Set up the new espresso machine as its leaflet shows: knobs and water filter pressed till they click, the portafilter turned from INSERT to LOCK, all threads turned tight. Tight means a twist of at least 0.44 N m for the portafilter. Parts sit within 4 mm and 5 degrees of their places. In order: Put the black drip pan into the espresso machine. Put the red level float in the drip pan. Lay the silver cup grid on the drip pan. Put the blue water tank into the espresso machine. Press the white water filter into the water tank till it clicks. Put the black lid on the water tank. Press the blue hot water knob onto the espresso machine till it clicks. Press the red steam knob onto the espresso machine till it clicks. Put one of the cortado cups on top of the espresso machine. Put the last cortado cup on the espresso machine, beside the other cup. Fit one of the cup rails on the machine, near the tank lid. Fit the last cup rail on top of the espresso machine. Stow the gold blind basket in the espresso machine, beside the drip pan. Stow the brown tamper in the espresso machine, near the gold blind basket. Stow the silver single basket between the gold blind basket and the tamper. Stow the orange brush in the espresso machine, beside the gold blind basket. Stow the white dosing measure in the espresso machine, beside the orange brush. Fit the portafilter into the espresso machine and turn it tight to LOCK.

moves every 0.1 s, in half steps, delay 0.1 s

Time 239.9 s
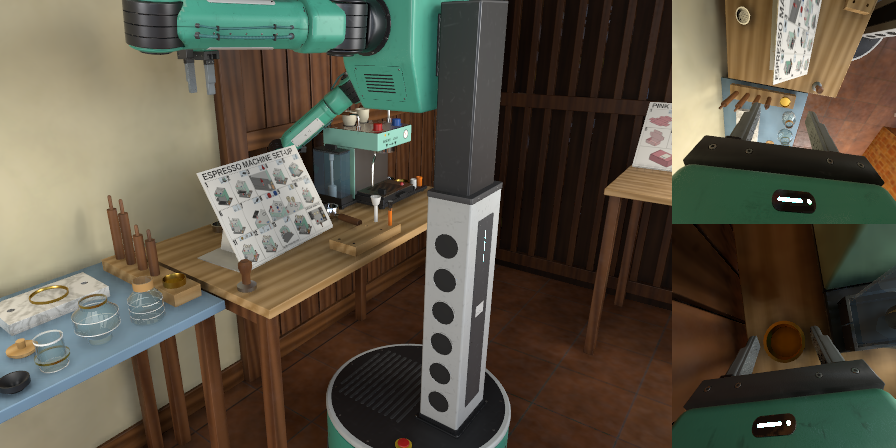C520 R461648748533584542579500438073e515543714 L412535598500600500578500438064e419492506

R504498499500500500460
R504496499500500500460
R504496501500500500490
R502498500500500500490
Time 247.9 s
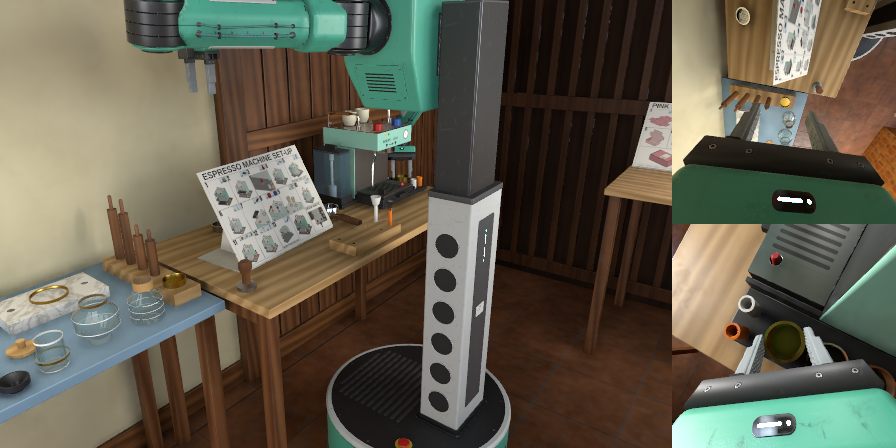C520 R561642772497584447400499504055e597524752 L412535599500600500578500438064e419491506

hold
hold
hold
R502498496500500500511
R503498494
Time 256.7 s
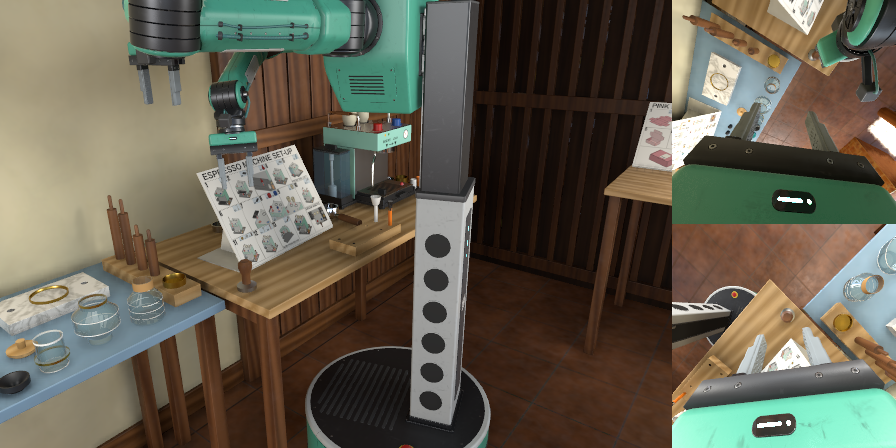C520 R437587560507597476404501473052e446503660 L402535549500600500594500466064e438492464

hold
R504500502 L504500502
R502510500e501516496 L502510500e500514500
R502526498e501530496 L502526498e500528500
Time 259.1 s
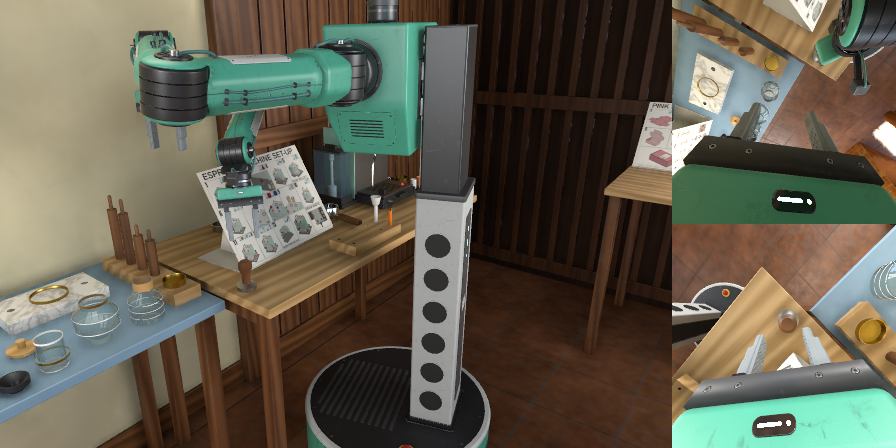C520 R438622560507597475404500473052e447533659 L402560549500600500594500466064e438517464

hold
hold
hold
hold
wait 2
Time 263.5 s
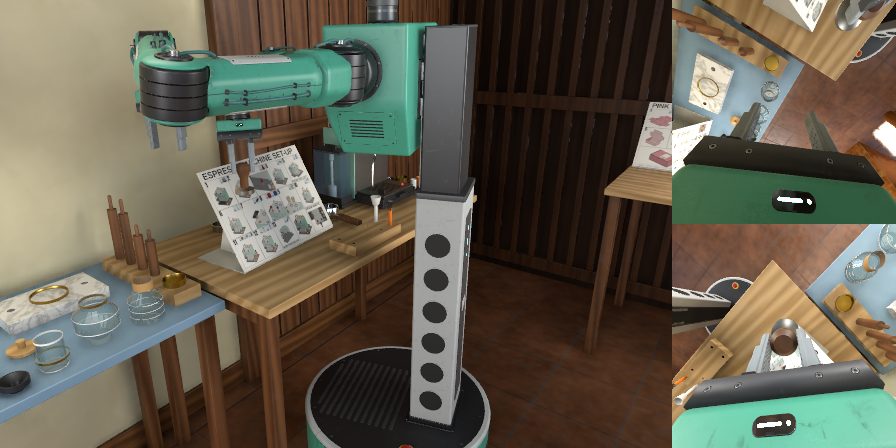C520 R438580578507597475404500473035e449524683 L402560549500600500594500466064e438517464

R508394551500502500500
R511398556
R516404563500504500500
R521410571500506500500
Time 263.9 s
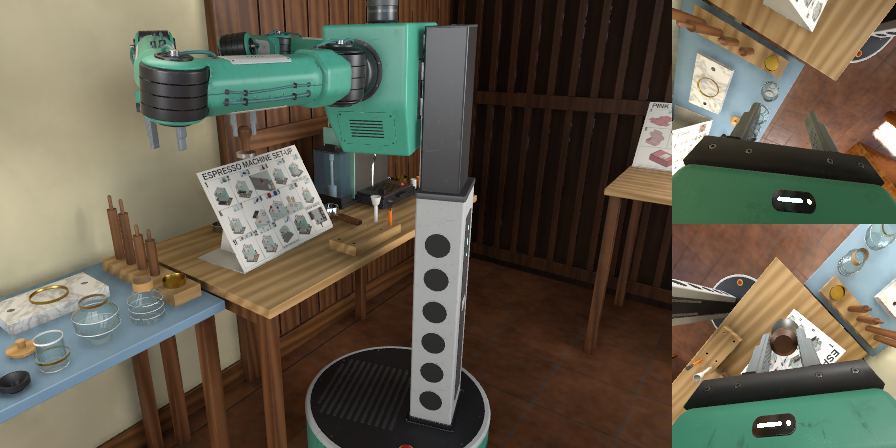C520 R439558589507597475403500474035e452512693 L402560549500600500594500466064e438517464

R526420578500508500500
R533428587500510500500
R541442592500514500500
R544454596500516500500
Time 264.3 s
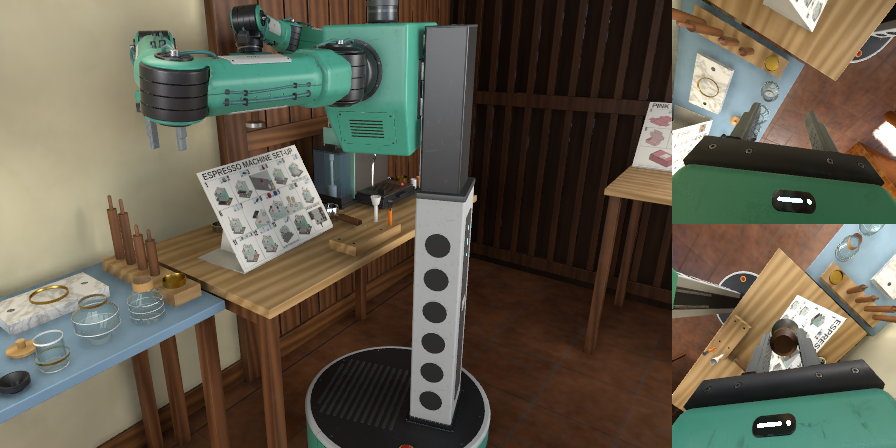C520 R445542605504597475402499481035e460504707 L402560549500600500594500466064e438517464

R550468599500516498500
R551478601500516498500
R553486602500518500500
R555492602500520500500
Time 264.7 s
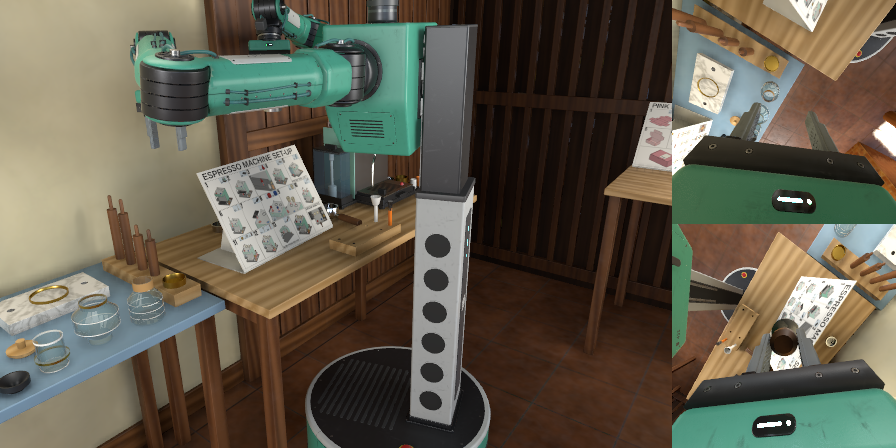C520 R456536628501597474400499494035e479501731 L402560549500600500594500466064e438517464

R557496602500520498500
R557498602500518498500
R557498602500518498500
R557496602500520500500
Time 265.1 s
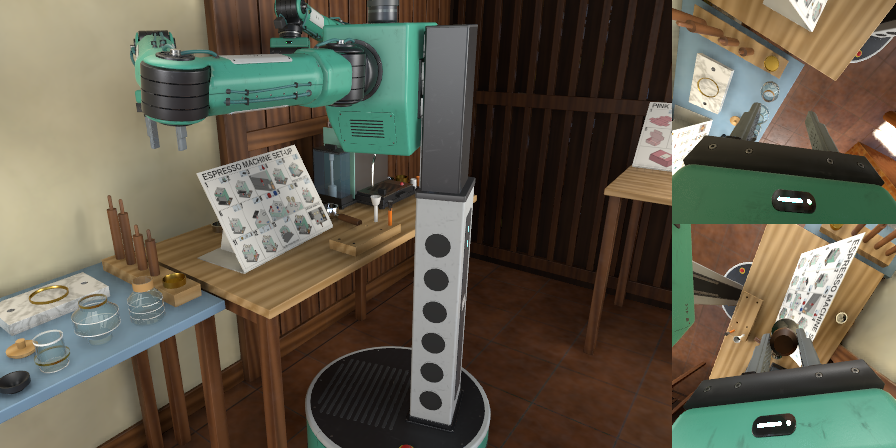C520 R466536647498597474400500506035e496504744 L402560549500600500594500466064e439517464

R557496602500520500500
R556496600500518498500
R555496602502518498500
R553496593502518500500
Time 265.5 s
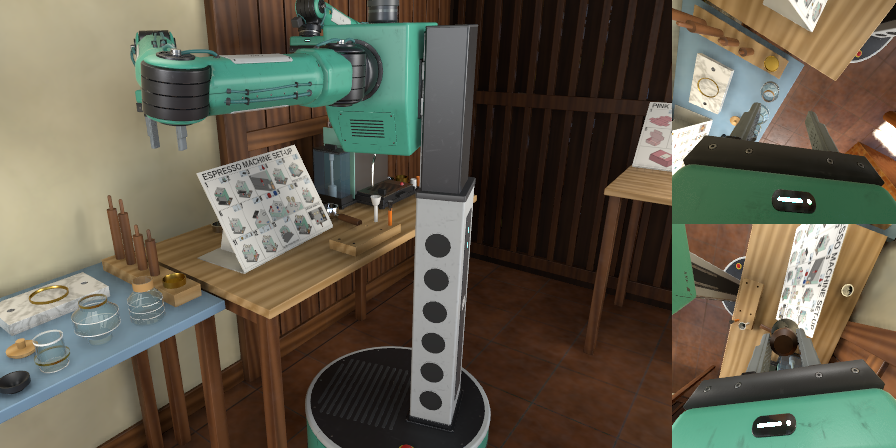C520 R477535668495596474402500519035e525509756 L403560549500600500594500466064e438517464

R537498561500512500500
hold
hold
hold
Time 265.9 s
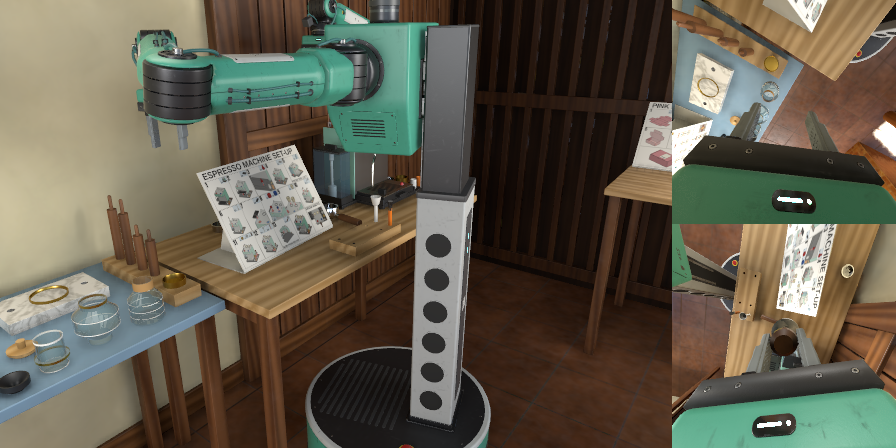C520 R483535679493596475403500526035e545512758 L403560549500600500594500466064e438517464

hold
hold
R506496501 L504496501
hold
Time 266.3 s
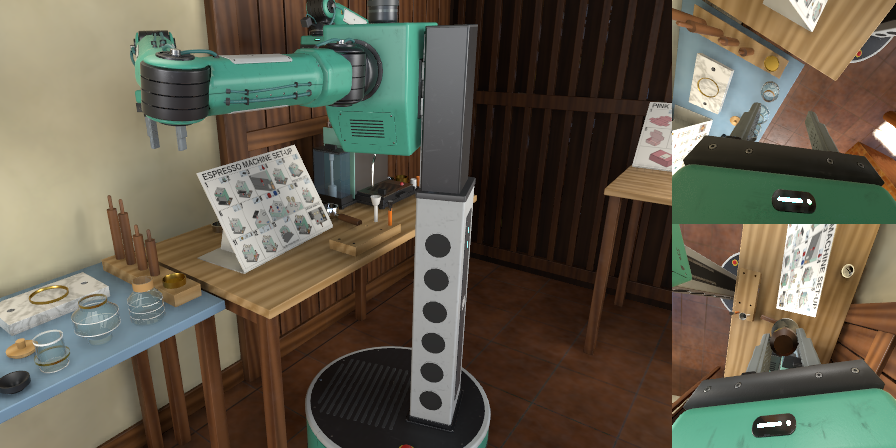C520 R482535678493597475403500526035e545512758 L402560549500600500594500466064e438517464

hold
hold
R525498540500508500500
R548496581500516500500
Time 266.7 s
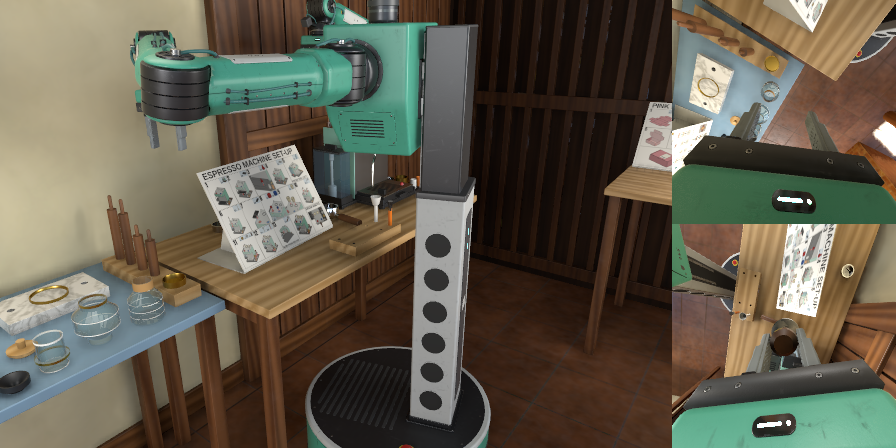C520 R483535681493597475404500528035e549513758 L402561549500600500594500466064e438517464

R564494601500520500500
R561494603502520500500
R556496600502520500500
R552496599500520500500
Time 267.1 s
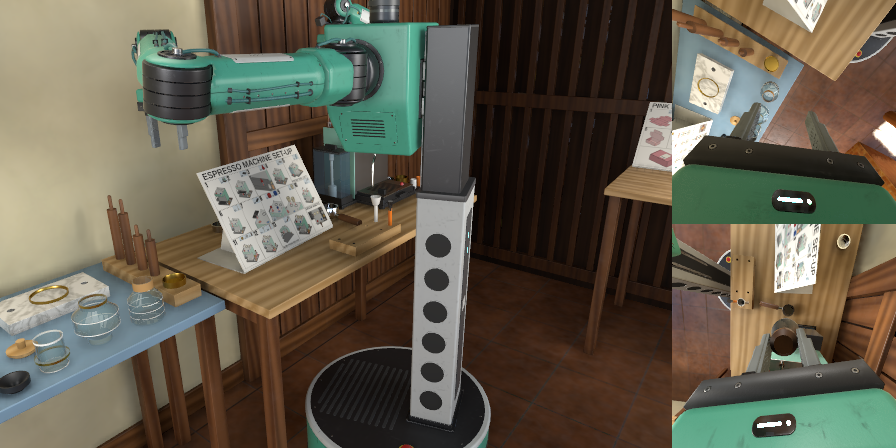C520 R494535700489596476408500540035e572516755 L403560549500600500594500466064e438517464

R554494598500518498500
R556494600502518498500e584518458 Le496500501
R558494600502518500500e574518459
R557494602500520500500e566516460
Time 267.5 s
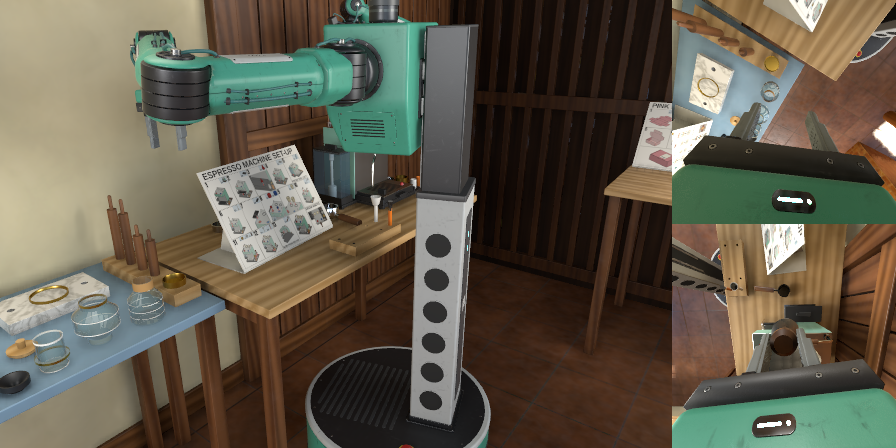C520 R507534724486596478415500553035e599520743 L402560549500600500594500466064e438517464

R556494600500520500500
R554494600502520500500e549490466
R554494600502518500500e547466462 Le500500502
R556494600502518498500e545450461
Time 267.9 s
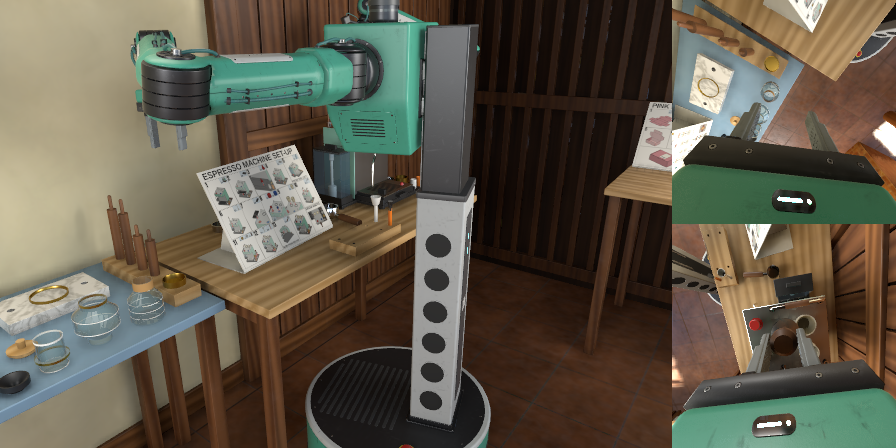C520 R516534742483596479423500563035e607521737 L402560549500600500594500466064e438517464

R556496600502520500500e535442464
R555498602502520500500e523458475
R554510600502518500500
R550522599500518500500
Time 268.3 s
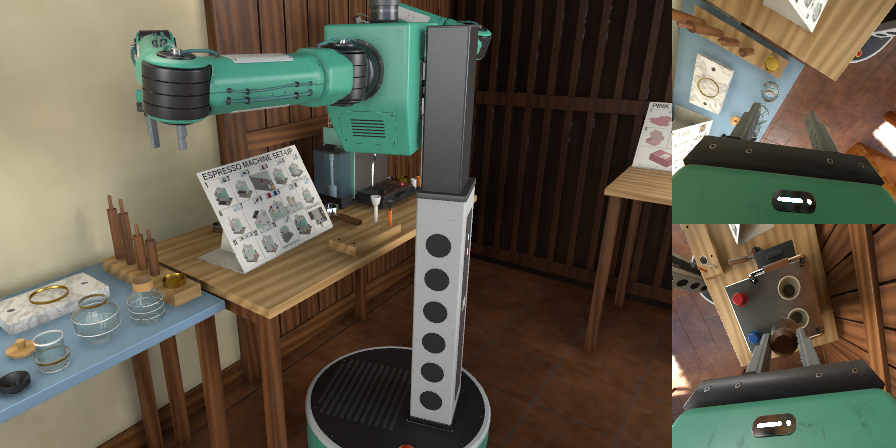C520 R528534763481596482432500573035e615511730 L403560549500600500594500466064e438517464

R544542594500518500500
R537558585502516500500e498502502
R529576570502512500500e495508505
R519588557502510500500e493512509
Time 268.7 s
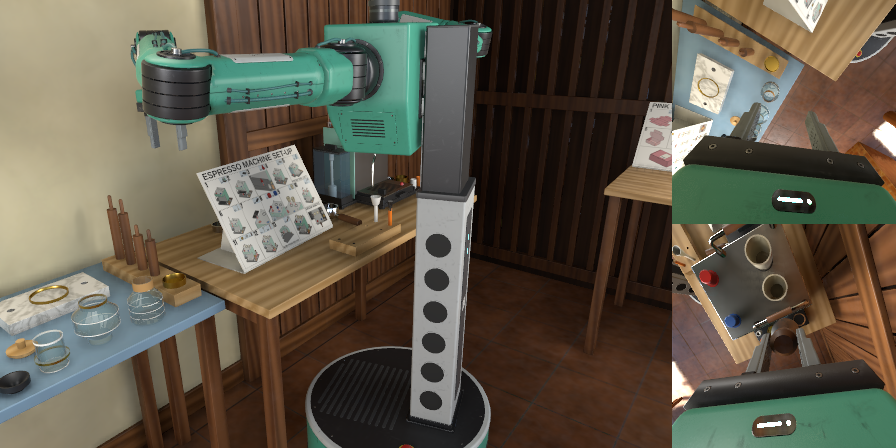C520 R537545782479596484441500581035e616510729 L402560549500600500594500466064e438517464

R509600541
R500608528500504500500
R496610518
R491610511e484512516
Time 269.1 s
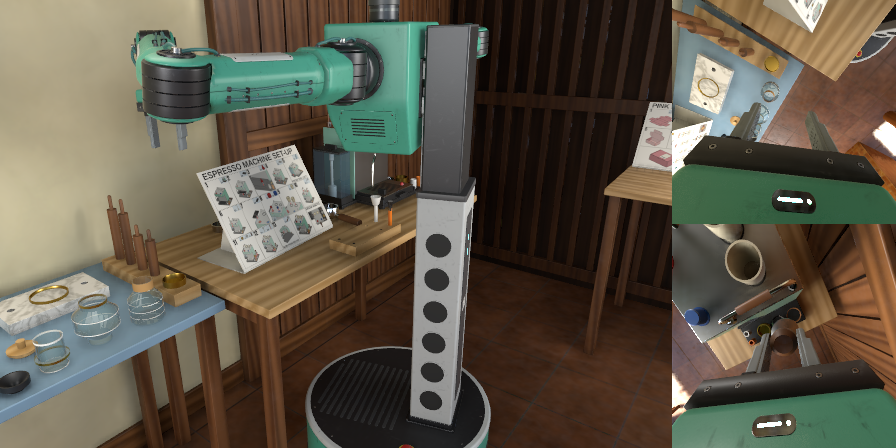C520 R538569791478596485445500583035e614511731 L402560549500600500594500466064e438517464

R489610507e482514518
R487610504e477512521
R491610505e473512525
R489610507e464514532
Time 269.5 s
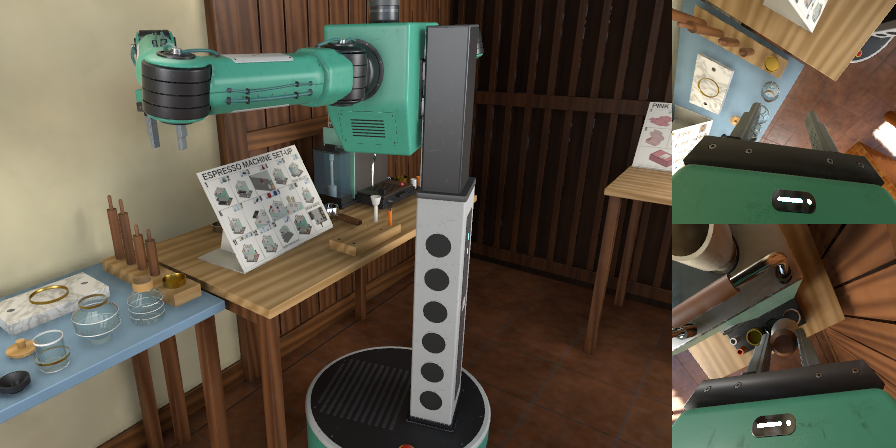C520 R536590792478596485445500583035e611513734 L402560549500600500594500466064e438517464

R489610507e459516533
R489608505e455512533
R491602505e451518536
R492592503
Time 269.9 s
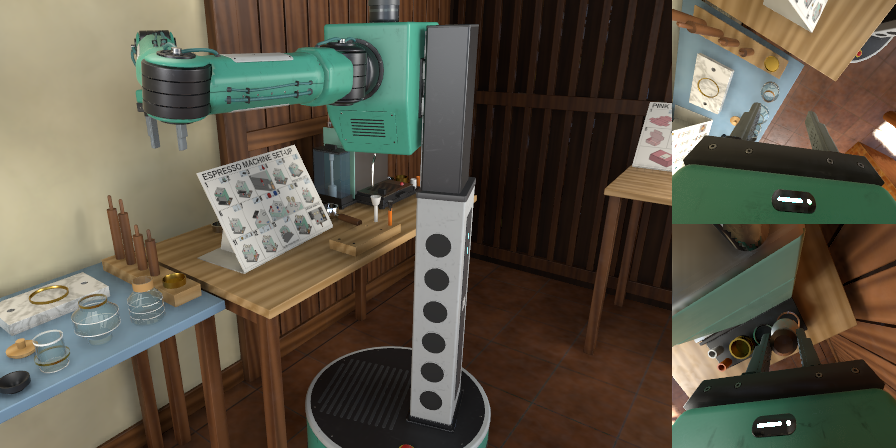C520 R534614794478596485445500583035e603516741 L403560549500600500594500466064e438517464

R494572503
R498554500
R500526498
hold
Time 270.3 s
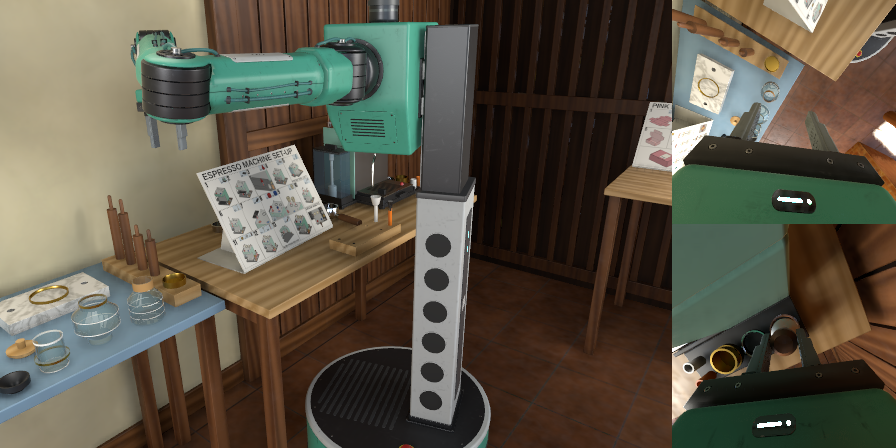C520 R533629795478597485445500583035e593519747 L402560550500600500594500466064e438517464

hold
hold
hold
hold
R498496498
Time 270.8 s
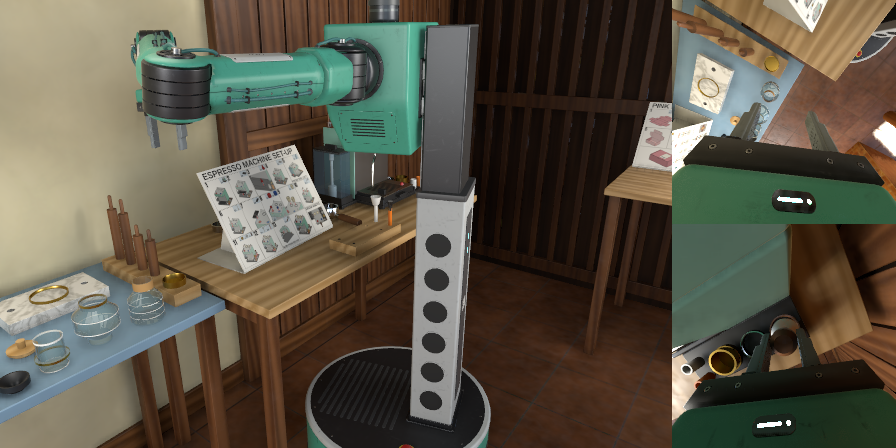C520 R533629795478597486445500583035e593519747 L402560549500600500594500466064e438517464

R497496496
hold
hold
hold
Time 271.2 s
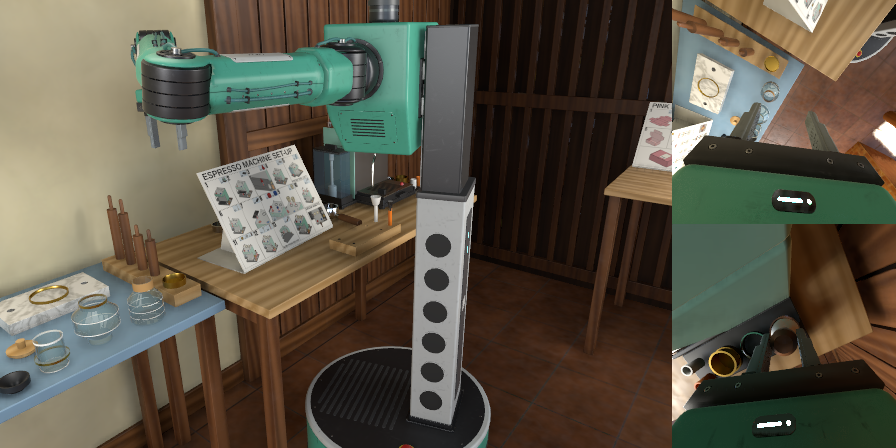C520 R532629795478597486445500583035e593519747 L402560549500600500594500466064e438517464

hold
R502500498
R504504497
R506506497
R504506499
R502506498
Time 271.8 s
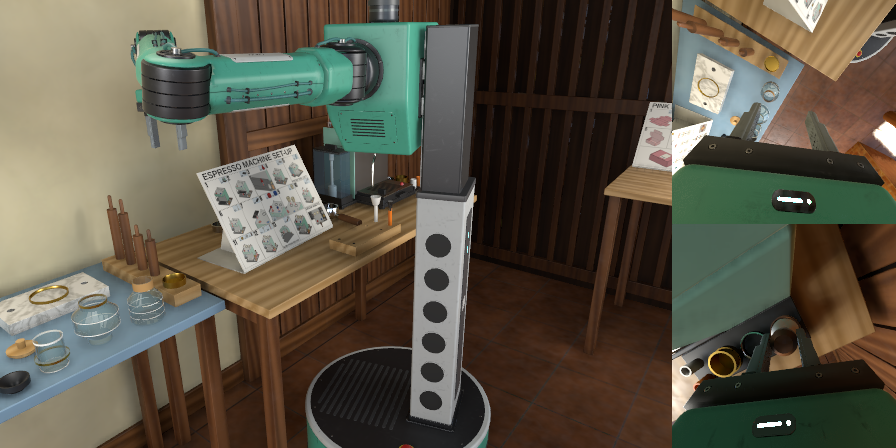C520 R533631795478597485445500583035e592519747 L402560549500600500594500466064e438517464

R500506498
R500506498
R500506498
R502508498
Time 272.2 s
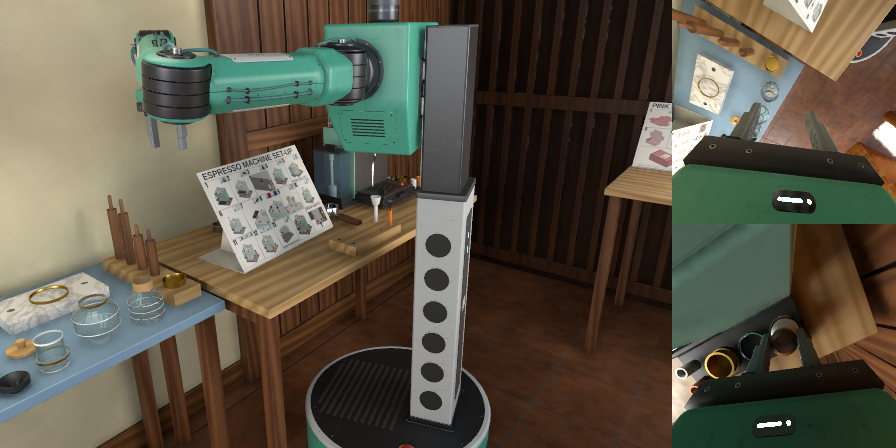C520 R533633795478597485445500583035e591519748 L402560549500600500594500466064e438517464

R502506498
R500504498
hold
R501500496498500500500
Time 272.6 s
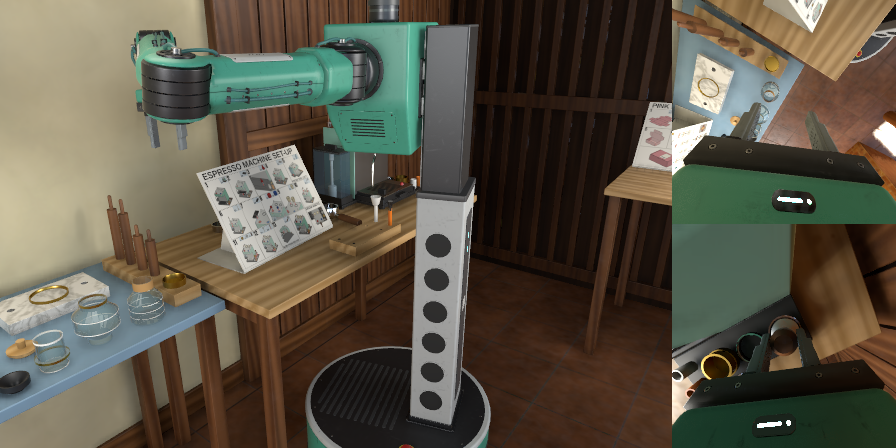C520 R533635795478597486445500583035e589520748 L402560549500600500594500466064e438517464

R502500496
R502502498
R502504498
hold
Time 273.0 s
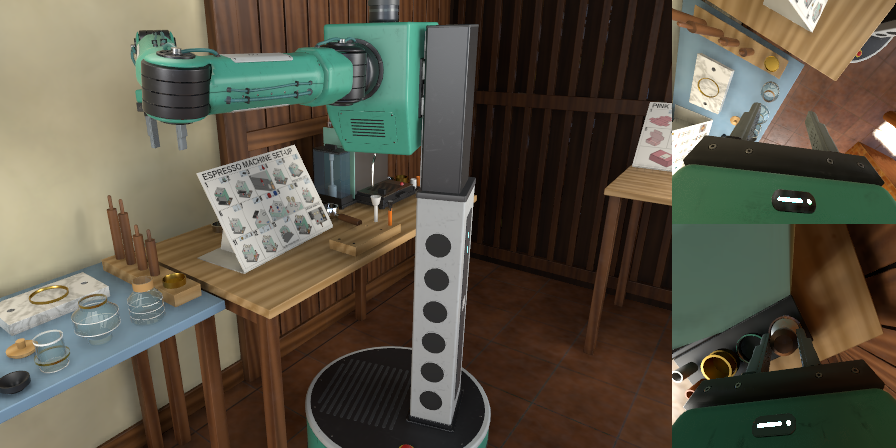C520 R533635795478596485445501583035e589520749 L402560549500600500594500466064e438517464

R502498500
R502498498500500500500
hold
R500498498
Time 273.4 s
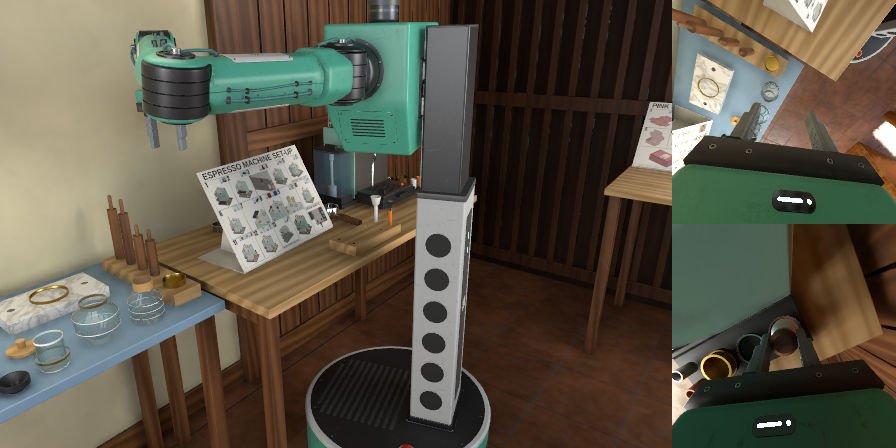C520 R533635795478596485445501583035e589520749 L402560549500600500594500466064e438517464

hold
hold
R500498498500500500513
hold
hold
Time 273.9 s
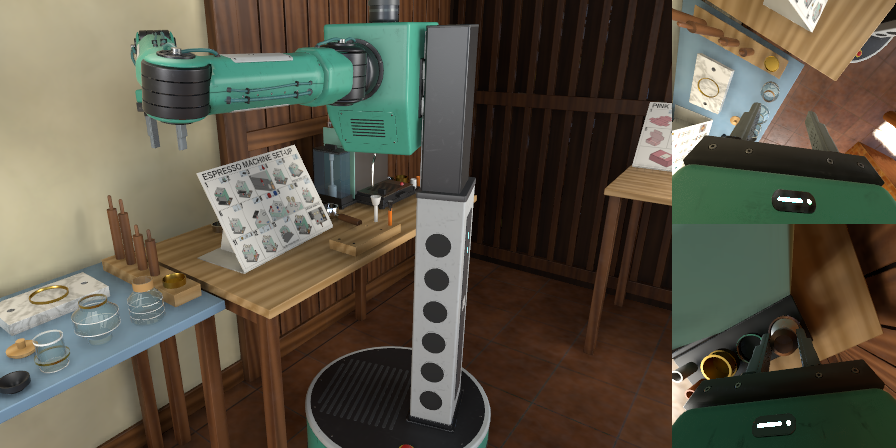C520 R533635795478596485445501583039e589520749 L402560549500600500594500466064e438517464

R502498498
hold
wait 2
R504486501
R508470501
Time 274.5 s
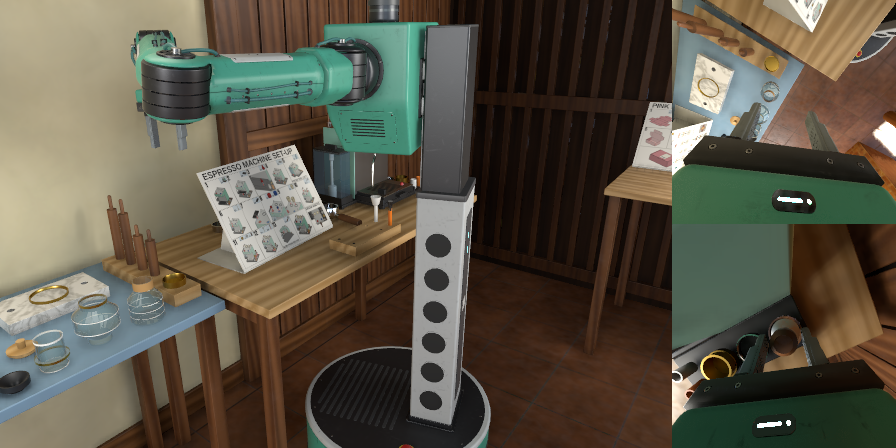C520 R533636795478596485445501583048e588520749 L402560549500600500594500466064e438517464

R512452504
R513444506
R509460505
R504482501
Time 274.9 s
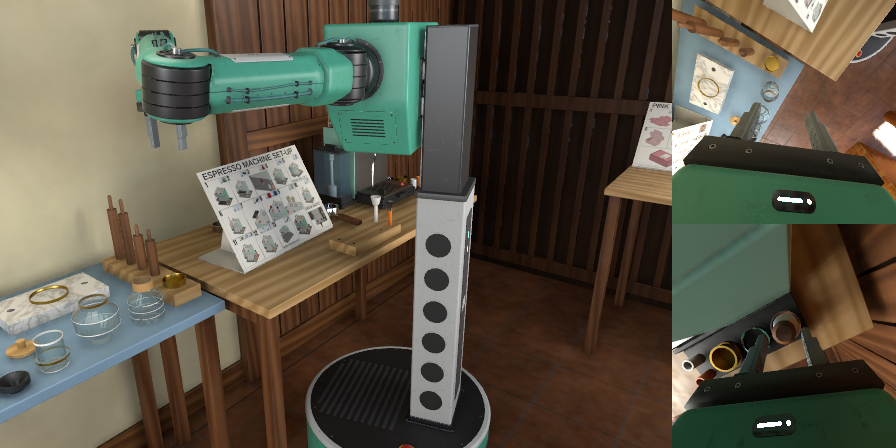C520 R535627796478596485445501583048e594518746 L403560549500600500594500466064e438517464

hold
hold
hold
R502498498
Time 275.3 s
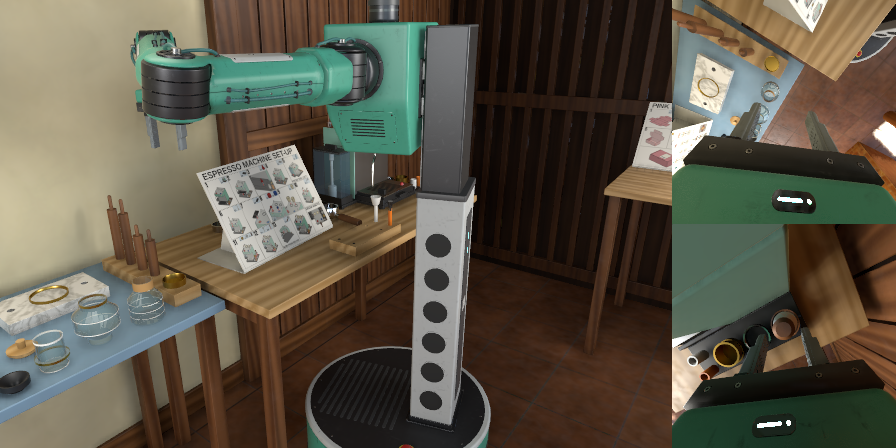C520 R535625796478596485445501583048e595518745 L402560549500600500594500466064e438517464

hold
R504498499
hold
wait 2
R495452509500500500525
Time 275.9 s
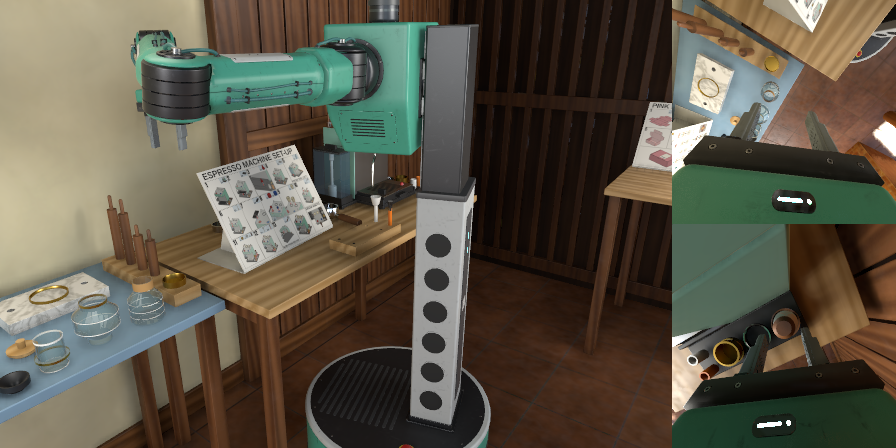C520 R536625796478596485445501583048e595518745 L402560549500600500594500466064e438517464

R489408521502498500500
R488386527502496500500e524494485
R489386525e515498490
R488384527500498500500e509502495
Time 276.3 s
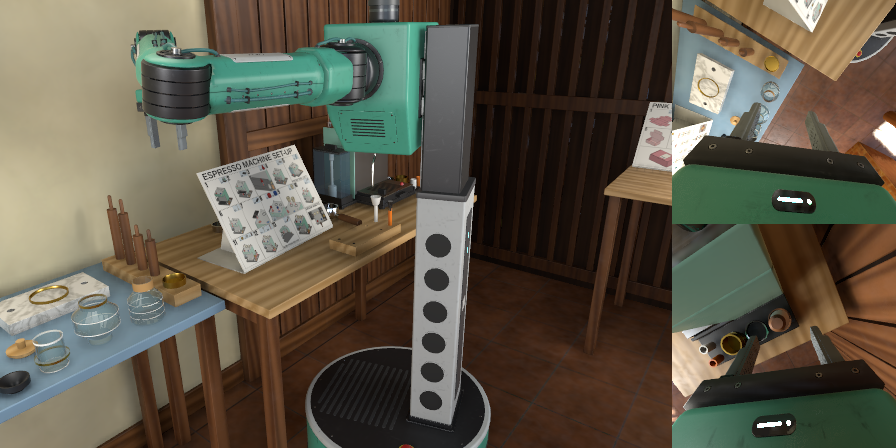C520 R533608801478597485443500582073e599516743 L403560549500600500594500466064e438517464

R487386526500496500500
R483386522500496500500
R478386515500496500500
R471388502500494500500
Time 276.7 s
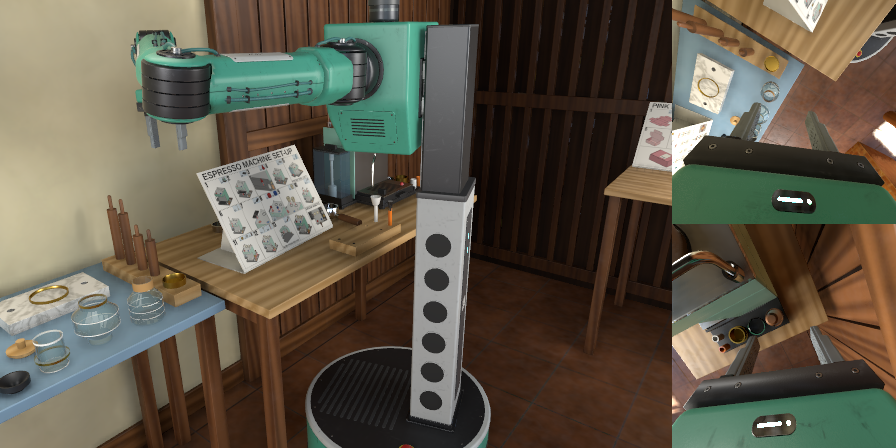C520 R530584806479597485442500581073e600516742 L402560549500600500594500466064e438517464

R461392487500492500500e482506512
R448406465500492498500e483506510
R436424445502490498500e485506510
R431448427500488498500
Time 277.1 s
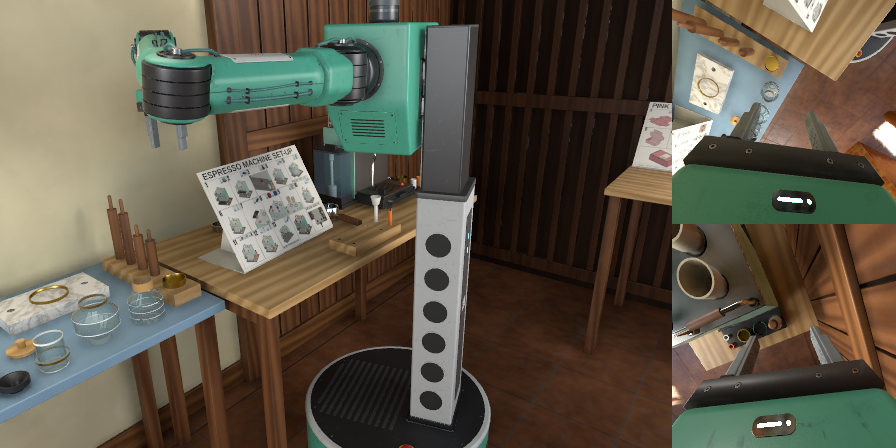C520 R519563800481597484437500577073e597517744 L402560549500600500594500466064e438517464

R428466416500488500500
R431486408500490500500
R433498407500490500500
R434504405500490500500
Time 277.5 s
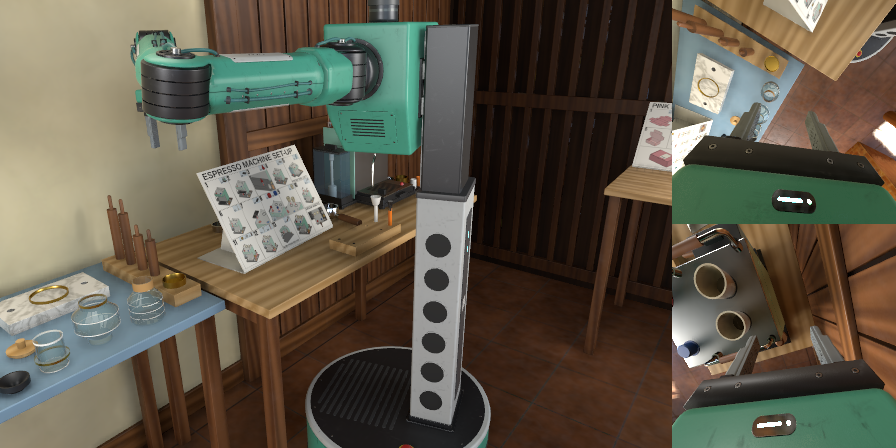C520 R506559785482597483431500573073e595516745 L402560549500600500594500466064e438517464

R434508405500490500500
R434508405500490500500
R434508405500490502500
R434508405500490502500
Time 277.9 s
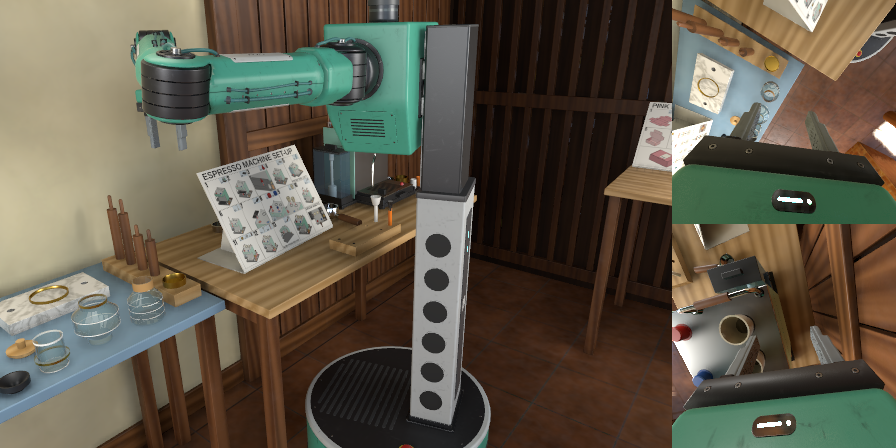C520 R492560765484597483426500568073e591516748 L402560549500600500594500466064e438517464

R436508405500490500500
R434508405500490500500
R434508405500490500500
R434510405500490500500
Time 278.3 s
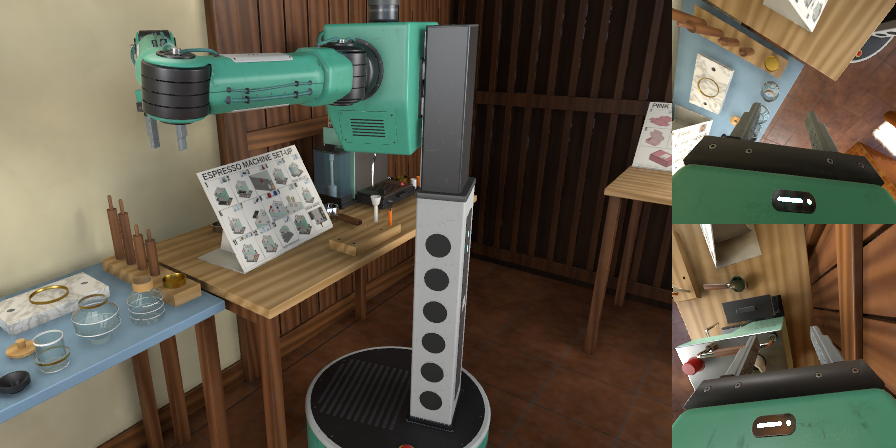C520 R478563746485597482422500562073e581518752 L402560549500600500594500466064e438517464

R436510405500490500500e419510522 Le500500502
R435508407500490500500
R435506407500490500500e405508518
R435508407500490500500e399508513
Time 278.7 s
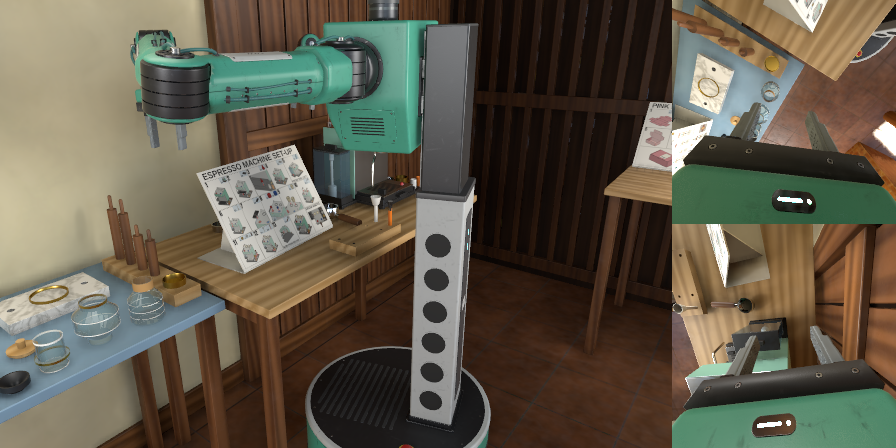C520 R462565723488598481417500556073e559521757 L402560549500600500594500466064e438517464

R435506407500490502500
R434508405500490502500
R434510405500490500500
R435510407500490500500
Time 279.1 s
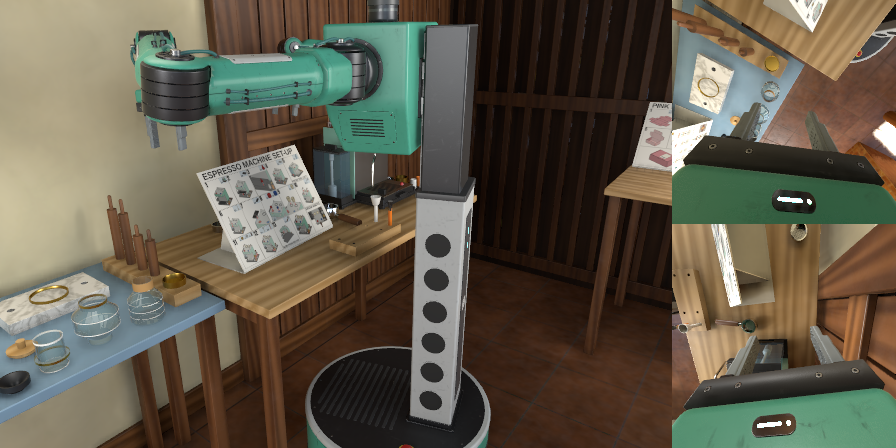C520 R448567704489598481413500549073e536523758 L402560549500600500594500466064e438517464

R435512409500490500500e387510482
R433520411500490500500e390508476
R432528415500490502500
R434542421500492502500
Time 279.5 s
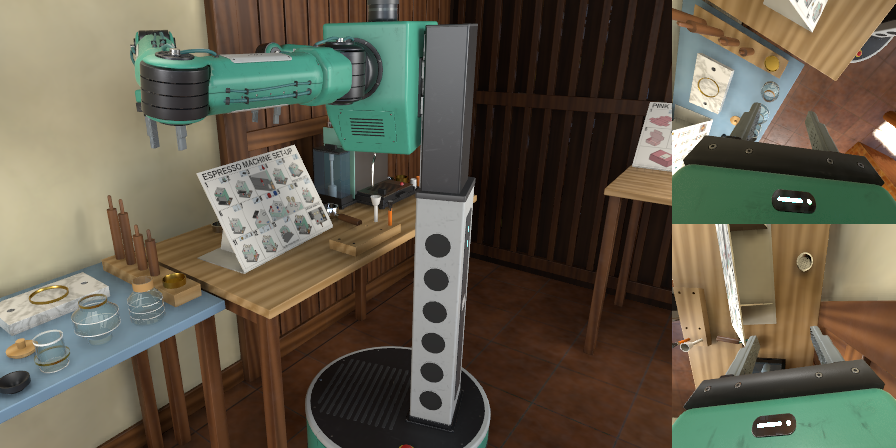C520 R435571687491598481410500544073e518524754 L402560549500600500594500466064e438517464

R433552429500492500500
R435566439500492500500
R438574450500494502500
R443586460500496502500
